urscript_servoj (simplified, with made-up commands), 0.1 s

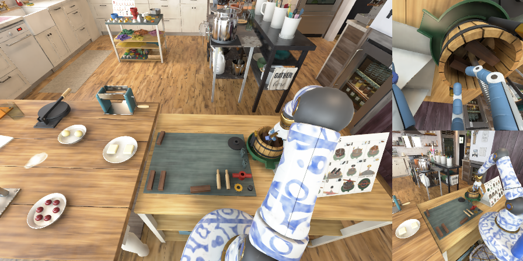R joints 22 37 -4 96 -8 32 -13, 558 -259 143, 19 -21 -96, 98 -6 21, 95, tips 0 -117 122, 23 13 147, -20 11 147. Torso joints 572. Base. Camera 19 153 796, 68 1 -74, 2 -100 0
servoj([0.3814, 0.6534, -0.0643, 1.6679, -0.1437, 0.5608, -0.2348])
rq_move(85)
set_thumb([0.000, -0.117, 0.122])
set_index([0.023, 0.013, 0.147])
set_middle([-0.020, 0.011, 0.147])
set_torso([0.572])
set_base([0.000, 0.000, 0.0000])

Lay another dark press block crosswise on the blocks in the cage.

servoj([0.3834, 0.6312, -0.0616, 1.6587, -0.1415, 0.5942, -0.2405])
set_thumb([0.000, -0.118, 0.122])
set_index([0.023, 0.013, 0.146])
